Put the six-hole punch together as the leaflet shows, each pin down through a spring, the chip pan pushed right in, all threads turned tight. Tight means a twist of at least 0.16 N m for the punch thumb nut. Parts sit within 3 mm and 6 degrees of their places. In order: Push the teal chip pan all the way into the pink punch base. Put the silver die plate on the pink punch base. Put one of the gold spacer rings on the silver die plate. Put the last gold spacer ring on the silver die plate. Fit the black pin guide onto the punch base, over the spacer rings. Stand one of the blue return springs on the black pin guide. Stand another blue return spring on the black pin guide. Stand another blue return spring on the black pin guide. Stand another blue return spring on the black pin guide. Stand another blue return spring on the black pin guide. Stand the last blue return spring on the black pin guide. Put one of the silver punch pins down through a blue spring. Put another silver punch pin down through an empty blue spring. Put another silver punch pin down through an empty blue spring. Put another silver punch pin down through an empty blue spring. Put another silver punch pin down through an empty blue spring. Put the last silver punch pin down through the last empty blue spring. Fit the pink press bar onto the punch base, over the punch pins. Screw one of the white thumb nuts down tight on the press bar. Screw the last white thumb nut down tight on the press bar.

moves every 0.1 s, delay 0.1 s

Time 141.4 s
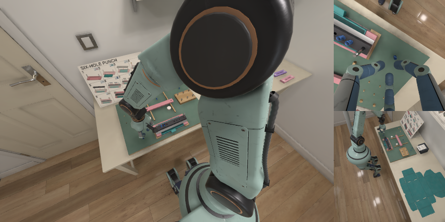C556 R466647314500600500410500456022t500481646i517509647m483510647e512517288 E474556

R496527497
R500512499
R501503500
R500500500500500500500
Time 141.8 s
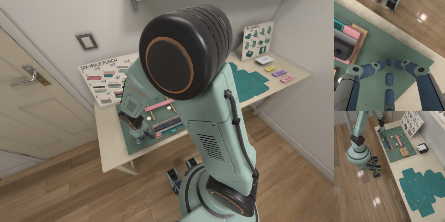C556 R464656312500600500410500456022t500481646i517509647m483510647e507521290 E474556

R500500500
hold
hold
R500507501
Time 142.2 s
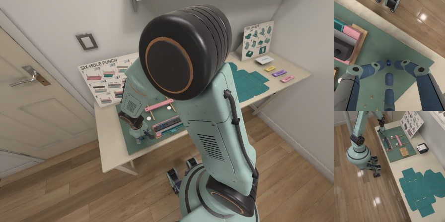C556 R464656312500600500410500456022t500481646i517509647m483510647e507521291 E474556

R500514502
R500515502
R500512501
R500506500
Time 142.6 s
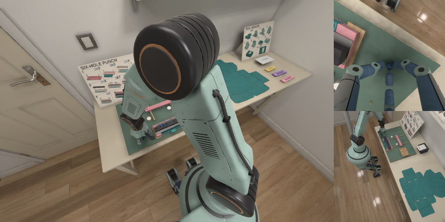C556 R464662313500600500410500456022t500481646i517509647m483510647e503524293 E474556

hold
R500500500
hold
Rt500504500i496498500m504498500
hold
Rt500504500i496498500m504497500
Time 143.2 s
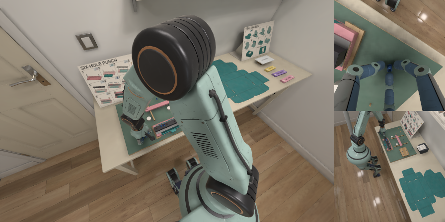C556 R464662313500600500410500456019t500483646i515509647m485509647e503524293 E474556

Rt500504501i496497500m504497500
Rt500504501i496497500m504497500
Rt500505500i495497500m505498500
Ri499500500m503499500
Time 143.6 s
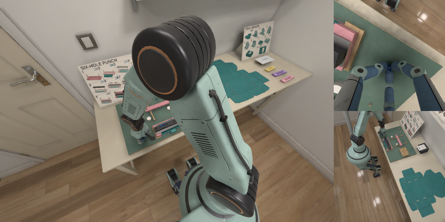C556 R464662313500600500410500456009t500488647i511506647m489506647e503524293 E474556

Rt500504498i495498497m505497497
Rt500506496i491495494m509495494
Rt500508495i487493492m512493492
R500498500i488493493m511494493
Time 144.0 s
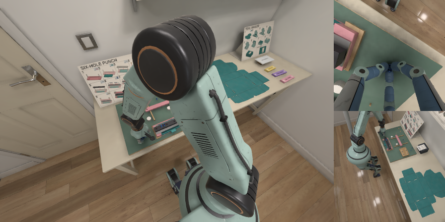C556 R464662313500600500410500456006t500489646i510506647m490505647e503524293 E474556

R501488500
R503476501
R508465503
R514460507
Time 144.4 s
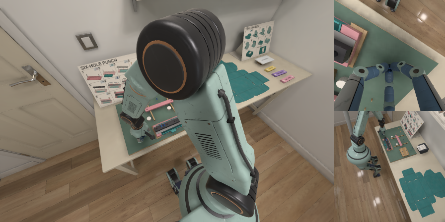C556 R465655313500600500410500456006t500490646i510505646m491505646e510519289 E474556

R522463511
R530469515
R535478519
R539485521
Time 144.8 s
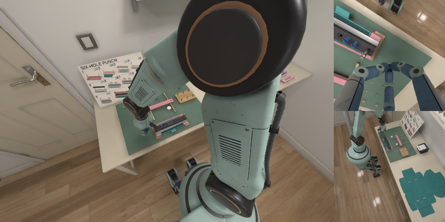C556 R476640319499600500410499456006t500490646i510505646m491505646e524511284 E474556

R541492522
R541499521
R537512520
R531524517
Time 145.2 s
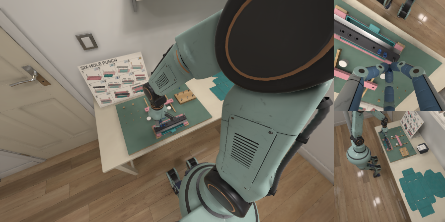C556 R493637328499600499410499456006t500490646i510505646m491505646e530510284 E474556

R519530511
R508529504
R503518501
hold
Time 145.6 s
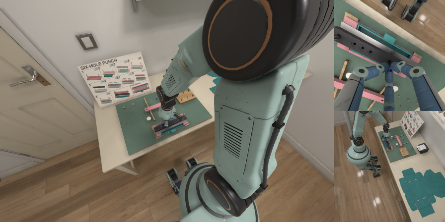C556 R500649332500600499410499456006t500490646i510505646m491505646e527514292 E474556

hold
Ri488494493m511496494
R499500500
hold
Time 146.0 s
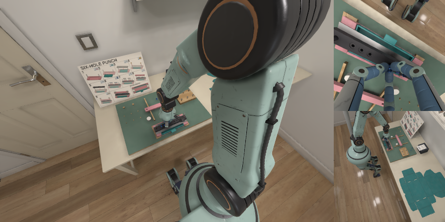C556 R501650332500600499410500456006t500490646i510505646m491505646e527514292 E474556

hold
hold
R500502500i488495493m509493494
R500503500501500500500
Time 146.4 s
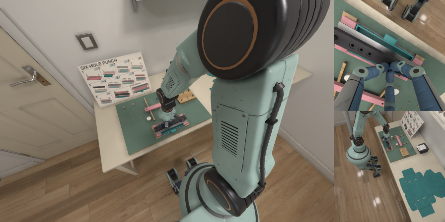C556 R500650332500600500410500456006t500490646i510505646m492506646e526514293 E474556

R500503500
R500503500
hold
R501501500
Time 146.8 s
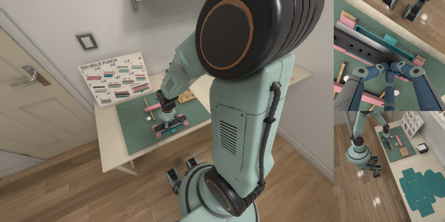C556 R500651332500600500410500456006t500490646i510505646m491505646e526514293 E474556

R500501500
hold
R499500500
R499500499
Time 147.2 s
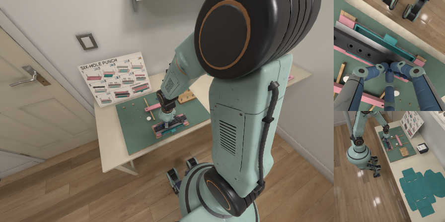C556 R500651332500600500410500456006t500490646i510505646m491505646e526515293 E474556

R500500499
hold
R501501500
hold
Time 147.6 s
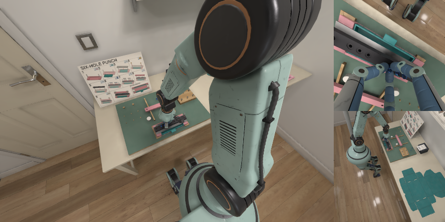C556 R500651332500600500410500456006t500490646i510505646m491505646e526515293 E474556

hold
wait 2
Rt500504498i494498497m505496497
Rt500501500i499500500m501500500
Rt500498500i502501500m498501500
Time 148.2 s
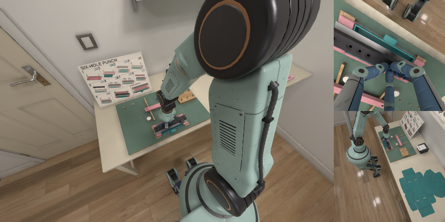C556 R500652332500600500410500456007t500489646i511506646m490506646e526515293 E474556

Rt500496500i503502500m497502500
Rt500493500i505503500m494503500
Rt500494500i505503500
Ri503502500
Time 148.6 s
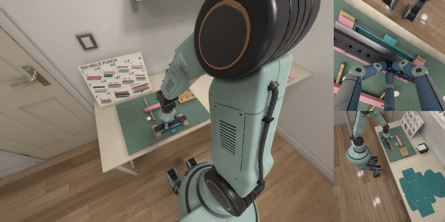C556 R500652332500600500410500456019t500482646i515508646m486509646e526515293 E474556

hold
R499496503500501500500
R497488508500504500500
R493488520500510500500
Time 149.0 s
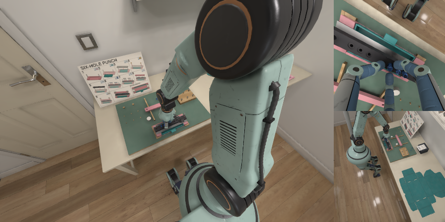C556 R500649333500600500409500459022t500481646i516509646m484509647e526514293 E474556

R488495535500517500500
R485502544499522501500
R484504547500524501500
R484504548500524500500
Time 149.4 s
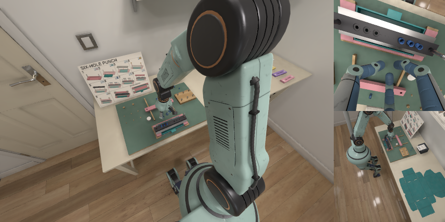C556 R494649351500600500401500488022t500481646i516509646m484509647e523520302 E474556

R484503547500524500500
R484504548501525500500
R484504548501525500500
R484504547501524501500
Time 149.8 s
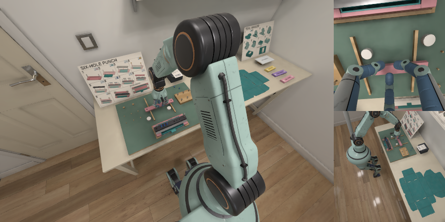C556 R487650372500600499403500526022t500481646i516509646m484509647e518531314 E474556

R484504547501523501500
R487509541501520500500
R491516528500514500500
R495516515501508501500
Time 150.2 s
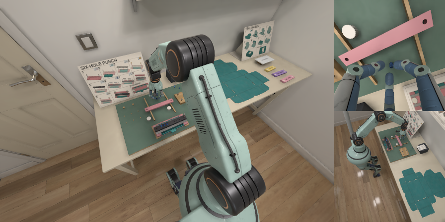C556 R481655389500600499415501553022t500481646i516509646m484509647e514545324 E474556

R498508506
R500501501501501500500
R500500499500500500500
hold
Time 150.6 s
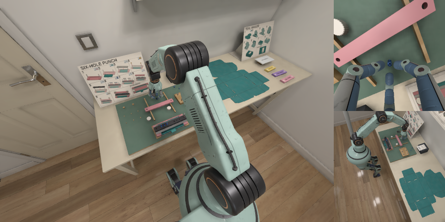C556 R480657391500600500417500556022t500481646i516509646m484509647e513546325 E474556

R500500500
hold
R500503501
R500510502
R500514502
R500513501
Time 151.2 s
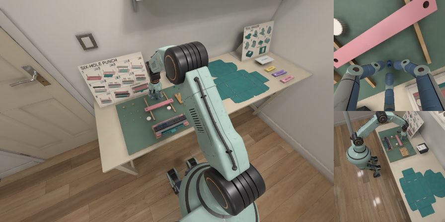C556 R480660391500600500417500555022t500481646i516509646m484509647e513549327 E474556

R500508501
R500504500
hold
hold
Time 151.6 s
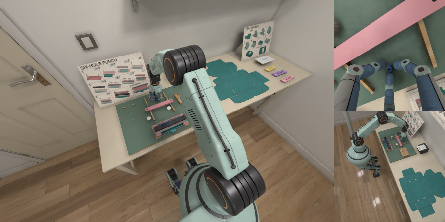C556 R480663391500600500417500555022t500481646i516509646m484509647e513550327 E474556

hold
Rt500504500i496498500m504497500
hold
Rt500504500i496498500m505497500
Rt500504500i496498500m505497500
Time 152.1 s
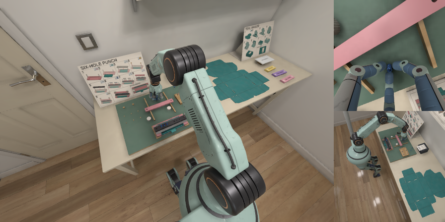C556 R480663391500600500417500555014t500485646i513507647m488507647e513550327 E474556

Rt500504500i496498500m505497500
Rt500504500i496498500m505497500
Rt500501500i498499499m503499499
Rt500504497i494496496m507496495
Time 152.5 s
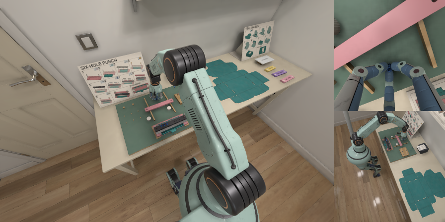C556 R480662391500600500417500555008t500488647i511506647m491505648e513550327 E474556

R500500500t500507496i490494494m511494493
Rt500508496i489494494m511494493
R501493498t500508496i489494494
R504481495
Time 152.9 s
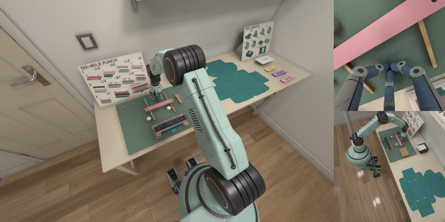C556 R481661391500600500417500555006t500488646i510506646m492504646e513549327 E474556

R511475486m509495494
R522478473
R529483463
R532488459500500499500
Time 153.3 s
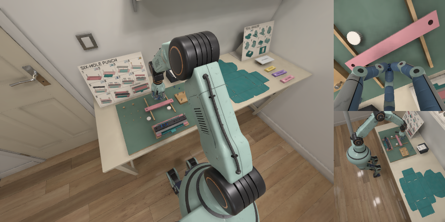C556 R489652380499600500417499555006t500489646i510506646m492504646e518535318 E474556

R533491459
R534492458
R534493458
R534493458
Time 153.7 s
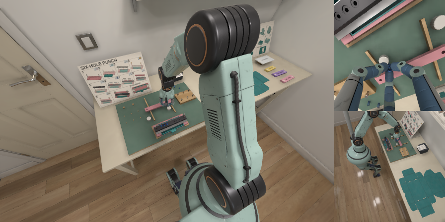C556 R504648362500600501417499555006t500489646i510506646m492504646e526522306 E474556

R533493459
R533493459
R528499464
R520510475
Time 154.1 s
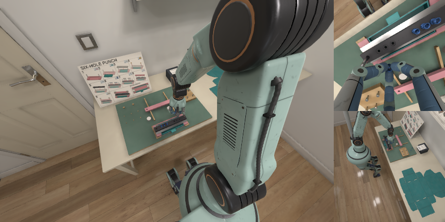C556 R517646345499600501417499555006t500489646i510506646m492504646e533513295 E474556

R511514487
R504508495
hold
hold
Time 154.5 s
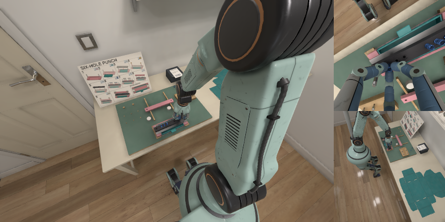C556 R520650341500600500417500555006t500489646i510506646m492504646e533514295 E474556

hold
hold
R498494503i489493493m508495495
R495490506
R488498515
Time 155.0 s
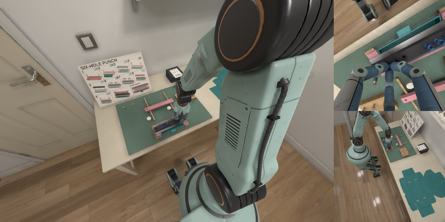C556 R520648342500600500417500555006t500488646i510505646m492504646e533513294 E474556

R482510523
R479515527
R479517526t500505498i493496496m505497498
R483520522t500506497i492495495m507496497
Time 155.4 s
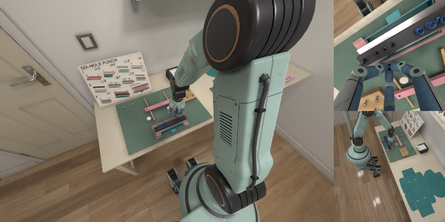C556 R512652352500600500417500555006t500488646i510505646m492505646e528520304 E474556

R486524518500500501500t500505497i493496496m506496497
R492521510t500506497i492495496m508495496
R498515503m507496496
R501507500t500505498i493496496m506496497
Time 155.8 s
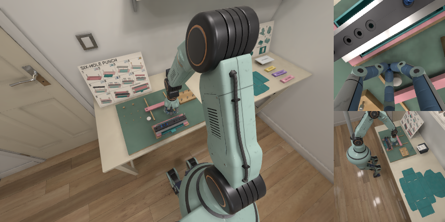C556 R507661358500600499417500555006t500488646i510505646m491505647e525527312 E474556

R501502499
hold
hold
Rt500503498i497498498m503498498
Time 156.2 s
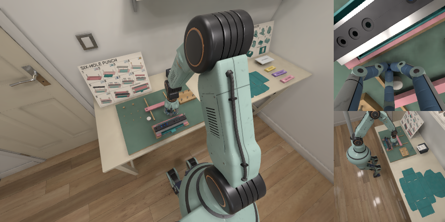C556 R507662358500600500417500555007t500488646i510505646m491504647e525527313 E474556

Rt500500499i500500501m501500500
Rt500498500i502501500m498501500
Rt500496500i503502500m496502500
Rt500494500i505503499m492505499
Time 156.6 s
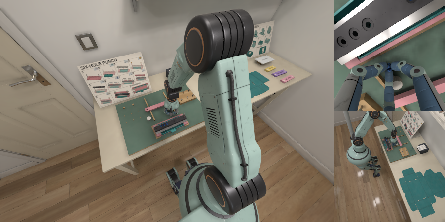C556 R507662358500600500417500555010t500486646i512506647m490505647e525527312 E474556

Rm494504500
Ri503502500
Rt500500501
R500496500
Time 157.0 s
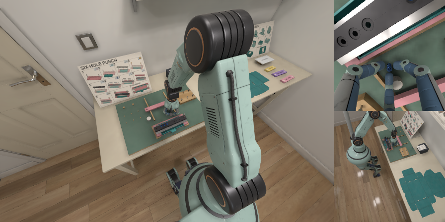C556 R507662358500600500417500555022t500481646i516509646m484509647e525527312 E474556

R500487500
R500484499
R500488498
R500494499
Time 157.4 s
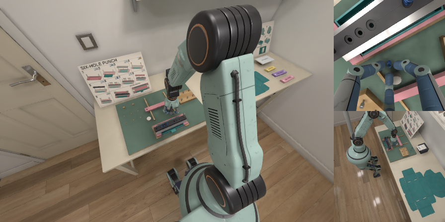C556 R507657358499600500417500555022t500481647i516509646m484509647e526524309 E474556

hold
hold
hold
R500502500500503500500
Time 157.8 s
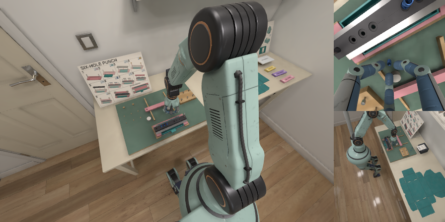C556 R507656357500600500417500555022t500481647i516509646m484509647e526524309 E474556

R500504500500507500500
R501507500500509499500
R501510501500509499500
R500512501500506500500
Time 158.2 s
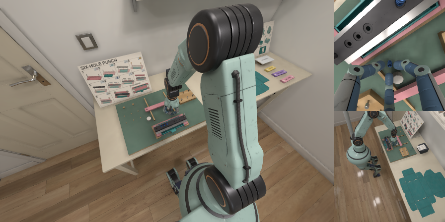C556 R508659358500600500424501565022t500481647i516509646m484509647e525525311 E474556

R500511500500503500500
R500506500
hold
R500500500
